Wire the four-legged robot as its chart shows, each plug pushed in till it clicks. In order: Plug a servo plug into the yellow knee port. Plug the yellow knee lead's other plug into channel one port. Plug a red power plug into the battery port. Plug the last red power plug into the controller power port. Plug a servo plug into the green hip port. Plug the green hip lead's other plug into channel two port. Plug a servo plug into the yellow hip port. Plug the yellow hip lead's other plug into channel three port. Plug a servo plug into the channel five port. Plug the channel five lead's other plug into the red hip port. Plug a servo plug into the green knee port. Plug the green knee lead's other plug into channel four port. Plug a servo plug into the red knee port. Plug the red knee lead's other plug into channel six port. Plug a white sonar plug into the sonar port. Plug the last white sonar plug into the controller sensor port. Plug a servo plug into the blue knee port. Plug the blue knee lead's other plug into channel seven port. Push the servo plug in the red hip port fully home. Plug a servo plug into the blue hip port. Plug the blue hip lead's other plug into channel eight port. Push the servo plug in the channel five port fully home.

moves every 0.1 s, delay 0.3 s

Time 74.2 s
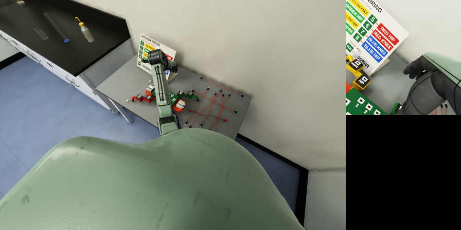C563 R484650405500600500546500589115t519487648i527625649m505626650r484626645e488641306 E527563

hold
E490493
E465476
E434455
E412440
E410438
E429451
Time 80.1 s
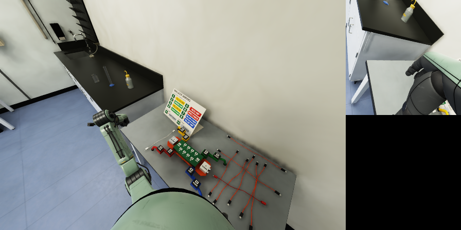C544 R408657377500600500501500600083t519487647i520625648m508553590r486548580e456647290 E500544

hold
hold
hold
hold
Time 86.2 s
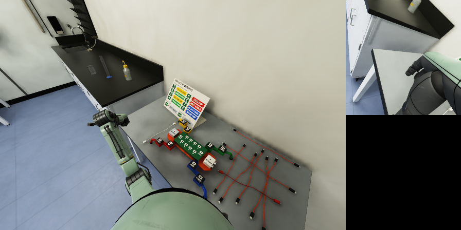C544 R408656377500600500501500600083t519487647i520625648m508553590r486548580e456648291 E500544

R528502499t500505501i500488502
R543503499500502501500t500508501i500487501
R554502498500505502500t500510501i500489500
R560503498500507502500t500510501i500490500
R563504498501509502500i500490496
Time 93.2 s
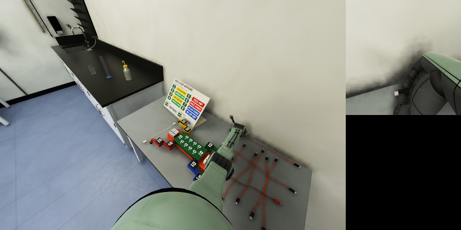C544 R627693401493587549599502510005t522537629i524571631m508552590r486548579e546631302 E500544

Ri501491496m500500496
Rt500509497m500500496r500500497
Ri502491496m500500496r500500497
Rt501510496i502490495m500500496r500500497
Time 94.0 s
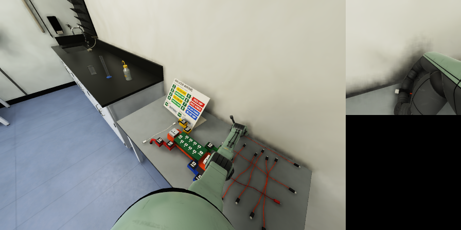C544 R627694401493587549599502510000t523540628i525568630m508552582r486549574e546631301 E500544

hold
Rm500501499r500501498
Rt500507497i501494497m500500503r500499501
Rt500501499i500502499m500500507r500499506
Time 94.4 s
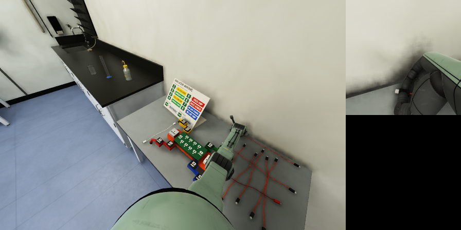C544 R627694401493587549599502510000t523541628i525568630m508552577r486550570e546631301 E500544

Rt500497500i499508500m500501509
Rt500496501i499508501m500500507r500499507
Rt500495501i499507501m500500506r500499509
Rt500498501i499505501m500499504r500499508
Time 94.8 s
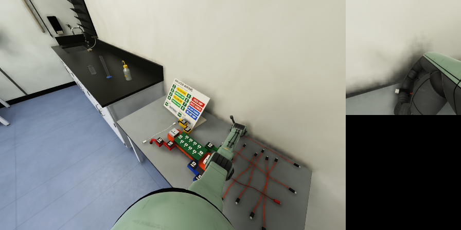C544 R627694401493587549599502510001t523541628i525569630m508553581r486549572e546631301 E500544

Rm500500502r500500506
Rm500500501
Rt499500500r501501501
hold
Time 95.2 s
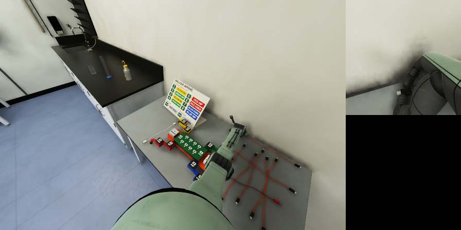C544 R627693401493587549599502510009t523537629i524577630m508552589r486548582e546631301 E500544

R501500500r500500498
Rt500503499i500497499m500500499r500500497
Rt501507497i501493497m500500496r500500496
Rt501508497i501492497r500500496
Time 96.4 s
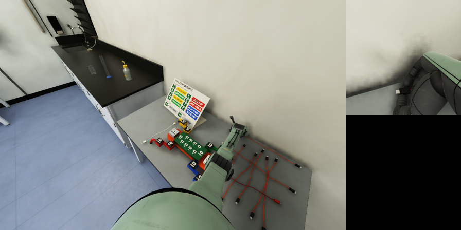C544 R627693400493587549599502510011t522535629i523578630m508552589r487549580e546632301 E500544

hold
R500501500500500501500t500501500i500500501
Rt500505500i500496500
hold
Ri500495500
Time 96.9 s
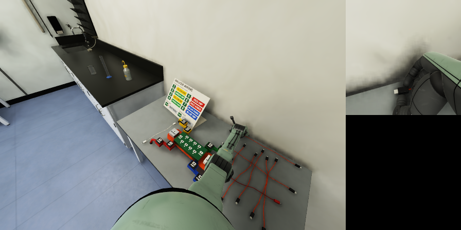C544 R627694400493587549599502510011t522535629i524578630m508552589r487549580e546633300 E500544

Ri501496500
Ri501496500
Rt500501500i501495500
Rt500498500i499500500
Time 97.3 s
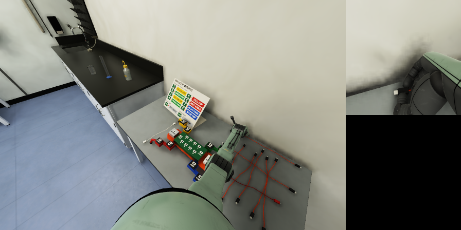C544 R627693400493587549599503510005t522539629i524575630m508552589r487549580e546633300 E500544

Rt500503499i500497499m500500499r500500499
Rt501507497i501493497m500500496r500500496
Rt501511496i502490496
Rt500508497i501492497m500500496r500500496
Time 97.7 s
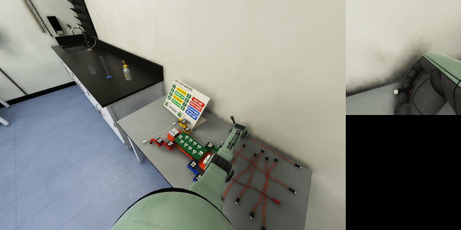C544 R627694400492587549599503510003t522539629i524571630m508552589r487549580e546633300 E500544

Rt500509496i501491496m500500496r500500497
Rt500508497i501492497m500500496r500500497
Rt501509496i502491496m500500496r500500497
R500500500t501510495i502490495m500500496r500501497
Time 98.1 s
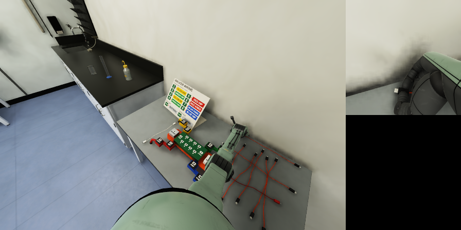C544 R627694400492587549599503510000t523542628i525569630m508552585r487549576e546633300 E500544

Rm500500496r500501497
Rt500509496i501491496m500500497r500501497
Rt500505498i501494498m500501497r500501497
Rt500504498i501495498
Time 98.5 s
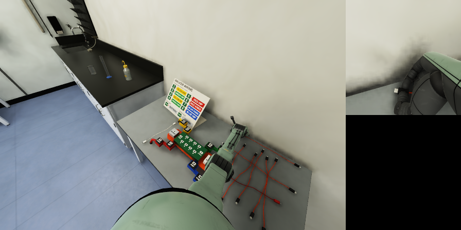C544 R627694400492587549599503510000t523542628i525569630m508553580r487549572e546633300 E500544

R500500500t500505498m500501499r499501498
Rr499501499
hold
hold
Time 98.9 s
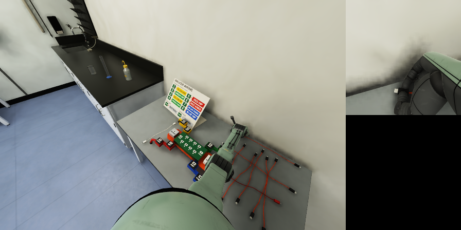C544 R627693400492587549599503510001t523542628i525569631m508553576r487550568e546633300 E500544

hold
R500500499
hold
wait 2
R501487499
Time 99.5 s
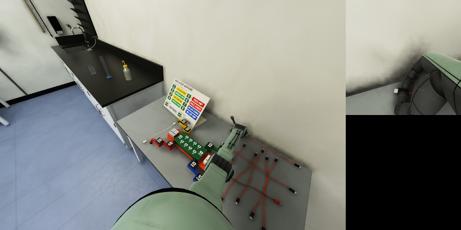C544 R627693399492587549599503510001t523541628i525569631m508554576r486551567e546633300 E500544

R503473496500499499500t500504498
R509461487499497498500t500505498
R515453476498495497500
R522447467498493497500t500506497i501494497
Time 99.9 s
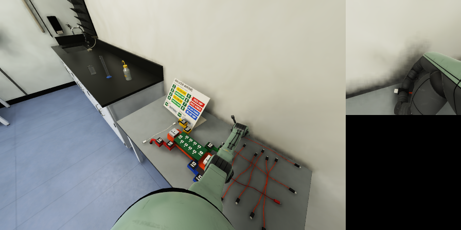C544 R627690399493587549599503510001t523541628i525569631m508554576r486551567e545634299 E500544

R526445461497491496500t500507497i501493497
R529445459496490495500t500508497
R530446459496490495500t500509496i501492496
R531446458496490494500i502492496
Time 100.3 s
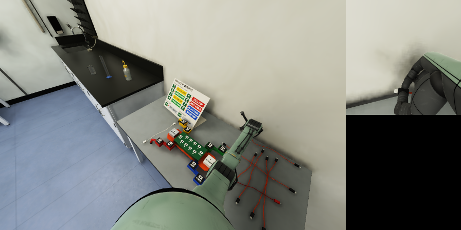C544 R635669387493588546598498518001t523542628i524569631m508554576r486551567e548637294 E500544

R533447458496489494500
R534448458496489494500
R535449457496489493500t501507497i501493496
R533451459496489492500i501492496
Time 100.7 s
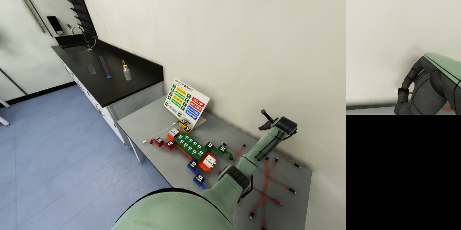C544 R648645368495591540594491533000t523542628i525569631m508554576r486551567e557633287 E500544

R531451461496489492500i501493496
R524451464496488493500t500508497i501492496
R515451468497488492500
R504450476497489492500
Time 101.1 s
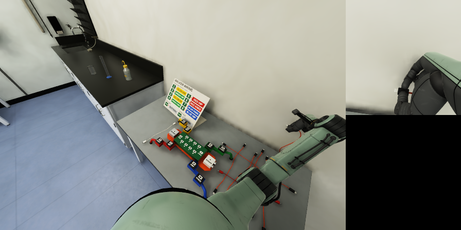C544 R663623350500594534585483549000t523542629i525569631m508554576r486551567e571622280 E500544

R494450483497490492500t501508496
R485455490497490492500t501507497
R476465496497490492500t501508496
R464474503497489492500
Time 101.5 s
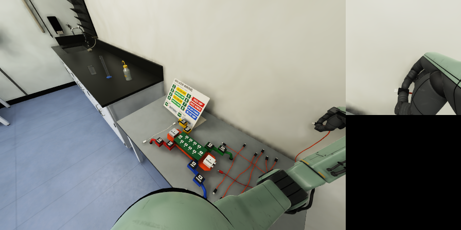C544 R668601337506595529573476564000t522542629i524569631m508554576r486551567e581609274 E500544

R452483511497488492500
R442486519497488491500
R435487524497488491500
R431488526498488490500
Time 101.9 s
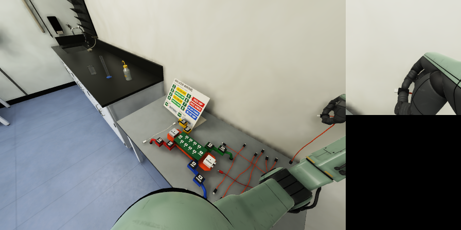C544 R655587336514595527558470576000t523542629i524569631m508554576r486551567e582606274 E500544

R430488527499488490500
R429488527501489489500
R429488527503489488500
R429489526504489488500
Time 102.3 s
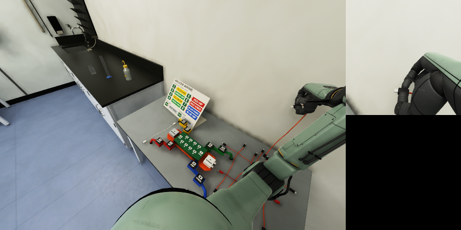C544 R628581346526593527538465586000t523542629i524569631m508554576r486551567e575614283 E500544

R429488525505490487500
R429488525505490488500
R429488526505490488500
R429488526504491488500
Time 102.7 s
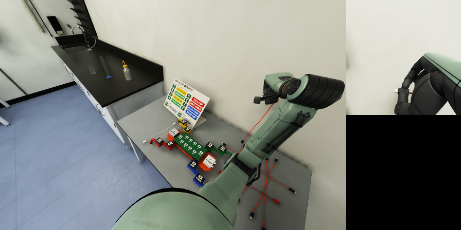C544 R598575358539585536516455588000t523542629i524569631m508554576r486551567e562621295 E500544

R430489525503492489500t501507497
R432489523502492490500t501508497
R435489522501492491500t501508496
R437490521499493491500t501507497
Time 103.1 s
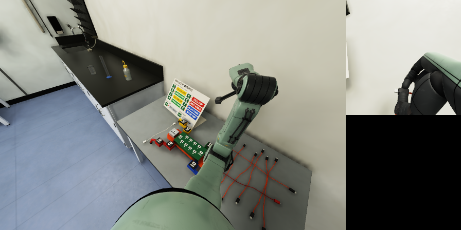C544 R567569370549573548494448585000t523542629i524569631m508554576r486551567e544626308 E500544

R437492521498494491500t500505498i501495497
R435494521497494492500t500503499i501496498
R433496521496493493500m500500501r500500501
R432498521494493493500
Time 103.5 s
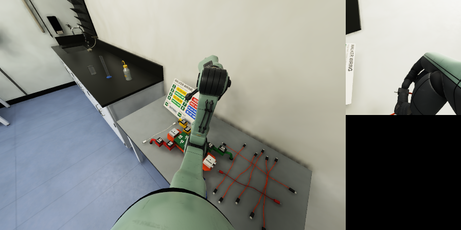C544 R538564380553566553477450584000t523542629i524569631m508554576r486551567e522625321 E500544

R431500521493493493500m500500502r500500502
R430502521492493493500
R429503521492493494500t501504498
R428504519495493494500
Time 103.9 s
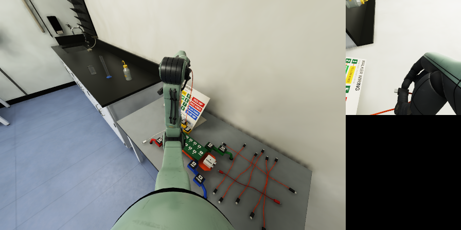C544 R509562390555564554464461584001t523541629i525569631m508554577r486551568e496621328 E500544

R428505518499493493500t501505497i501495497m500500499r500500499
R429506517501493493500t500506497i501494497
R430506516502493493500t500507497i501493497m500500498
R432507516502493494500t500508497r500500499
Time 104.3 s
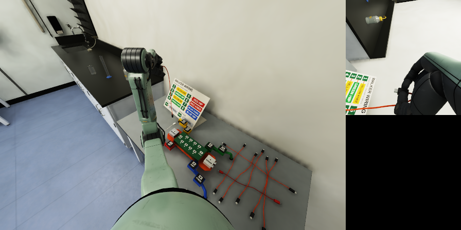C544 R477564399556564553452473584001t523542629i525569631m508554578r486551569e471616328 E500544

R435508516502494494500i501492496
R441512514502494495500t501508496
R449518512503494495500
R458530511503495496500
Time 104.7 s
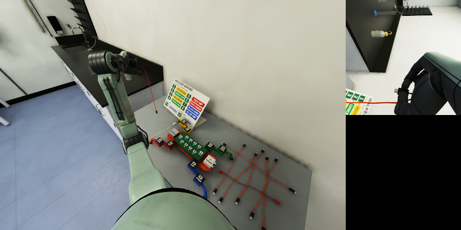C544 R447567407558557558442478578000t523542629i524569631m508554576r486551568e453615321 E500544

R467543510502495497500
R479552508501496497500
R490556506
R504549504501499500500t501507497i502493496
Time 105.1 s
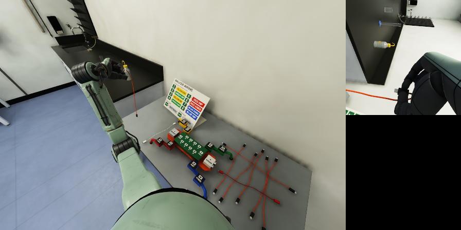C544 R425577412558551564435481574000t523542629i524569631m508554576r486551568e443617314 E500544

R516535503i501494497
R526522501t501505498
R533513499t500504498i500496498
R540508499m500500501r500500501
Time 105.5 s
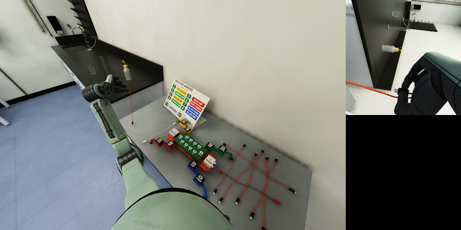C544 R422599415557549566433482572000t523542629i525569631m508554576r486551568e447630306 E500544

R547506499
R554505500m500500502
R558504500
R558506499
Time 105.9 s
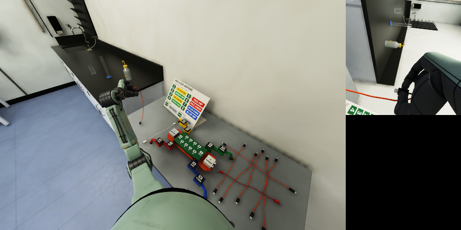C544 R437604414557549566432482571001t523542629i524569631m508554576r486551568e456638304 E500544

R557509499
R556516499
R553524499
R549531498
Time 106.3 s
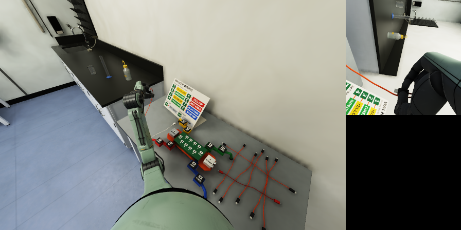C544 R463607414557549566432482571001t523542629i524569631m508554578r486551568e470645303 E500544

R545537498
R543540498
R542541498
R540541497
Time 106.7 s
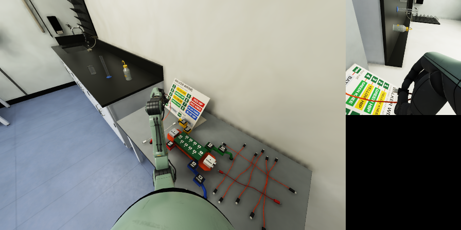C544 R485618413557549566432482571001t523542629i524569631m508554578r486551568e484652297 E500544

R539540497
R537537498
R533534499
R526532498
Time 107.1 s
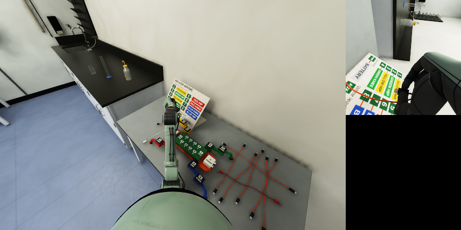C544 R504637412557549566432482572001t523542629i524569631m508554578r486551568e493659285 E500544

R520531498
R513529499
R506526500
R501519500
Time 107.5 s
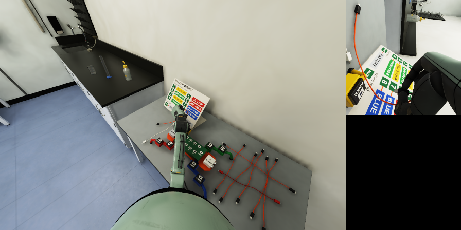C544 R517652411557549566432482572001t523542629i524569631m508554578r486551568e498663277 E500544

R500508500
hold
hold
R500504500498500498500
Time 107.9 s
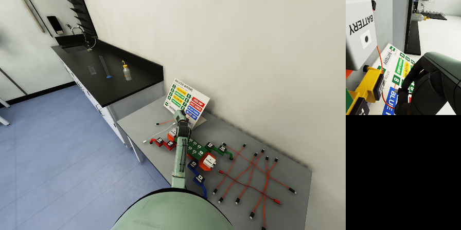C544 R520661411557549566433482572001t523542629i524569631m508554578r486551568e499664273 E500544

R500508501497499497500
R499509501497499497500
R500508500497499497500
R500508500
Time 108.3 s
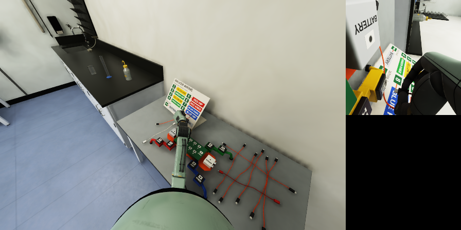C544 R520663411558549565432485572001t523542629i524569631m508554578r486551568e499664273 E500544

R500507500499500499500
R500506500
R500504500
R500503500
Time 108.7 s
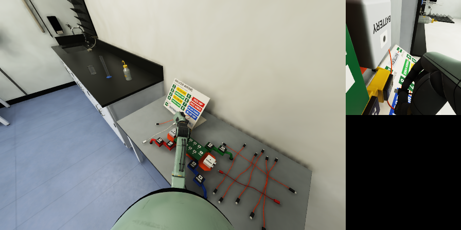C544 R520666411559549564431489571001t523542629i524569631m508554578r486551568e499664273 E500544

R500502500
R500502500
R500502500
R500502500
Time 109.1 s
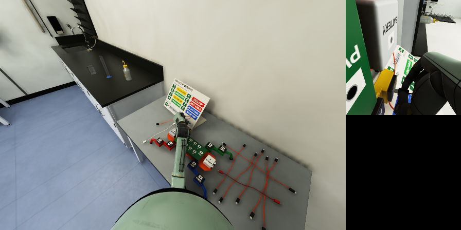C544 R520668411559549564431490571001t522542629i524569631m508554578r486551568e499664273 E500544

hold
hold
R500503500t501506498i501494497
R500505500t502509496i502491495
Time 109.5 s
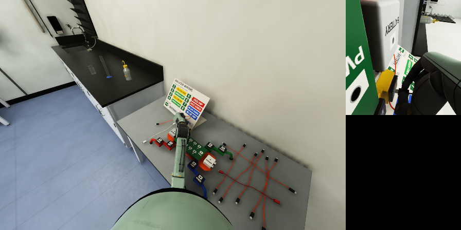C544 R520669411559549564431490571001t522542628i524569631m508554578r486551568e499664273 E500544

R500506500t502512494i502488493m500500499
R500508500t503514494i503487493
R501509500t503514493i503486492m500500498r500500499
R501509500
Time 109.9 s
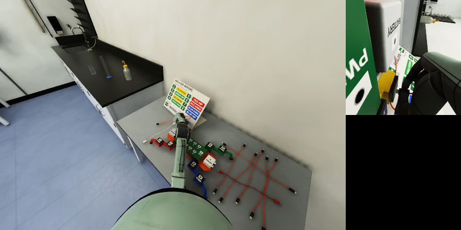C544 R520669411559549564431489571000t522542628i524569631m508554578r486551568e499664273 E500544

hold
hold
R500501500
R500498500
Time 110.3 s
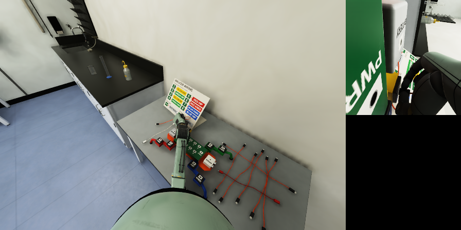C544 R520671411559549564431489571000t521543628i526569631m508554576r486551568e498665272 E500544

R500497500
Rt504512494i501488493
Rt504510495i501489494
Rt503512494i501488493
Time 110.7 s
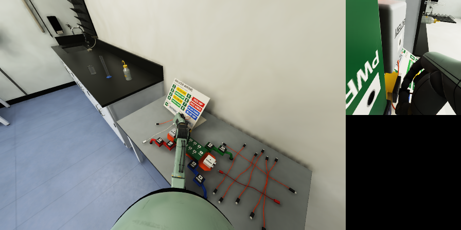C544 R520671411559550564431490571000t521542628i526569631m508554576r486551568e498664272 E500544

Rt502514493i502487493
Rt502515493
Rt502510495i502491495
Rt500502499i500498499
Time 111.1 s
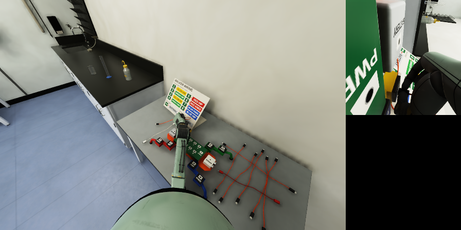C544 R520670411559549564431490571000t523542629i524568631m508554576r486551568e498665272 E500544

Rt500499500i500501500
hold
Rt500499500i500502500
Rt500499500
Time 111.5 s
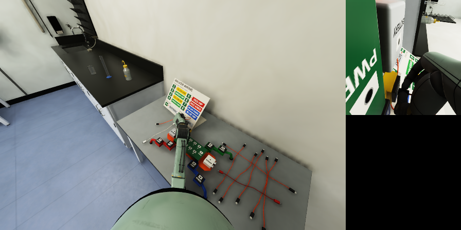C544 R520670411559549564431490571001t523541629i524568631m508554576r486551568e498665272 E500544

Rt500496499i499504499
Rt500493500i499508500m500499505r500498504
Rt499495500i499507500m500499507r501497507
Rt499498500m500500507r501497508
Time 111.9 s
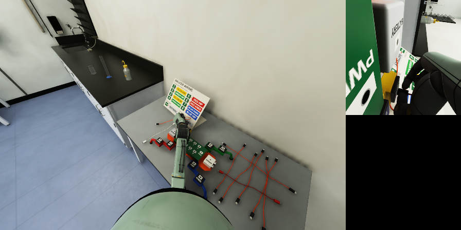C544 R520670411559549564431490571003t523539629i524570631m508554576r486551568e498664272 E500544

Rm500500507r500499507
Rm500500506r500500505
R498498497m500500505
R492493491
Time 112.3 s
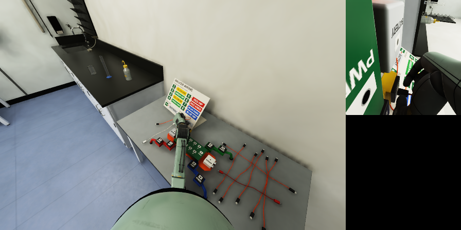C544 R520670411559549564431490571012t522534629i523578631m508553583r487548575e498664272 E500544

R487484486499500502500r500500501
R487469486498501508500
R486460490495502514500
R482461498492502520500
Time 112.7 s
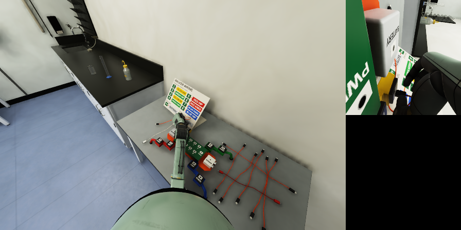C544 R517668408559550564431490571012t522534629i523578631m508553589r487548579e498665270 E500544

R476467505490503525500
R471476510489505527500
R468484512488505527500
R468491512487505526500
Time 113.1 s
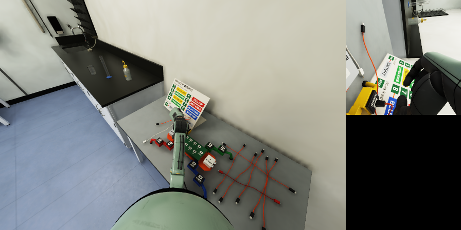C544 R509653405546567558437479574012t522534629i523578631m508553589r487548580e498663276 E500544

R469497512487506525500
R471507511486506525500
R475517510486506525500
R479525508485507524500
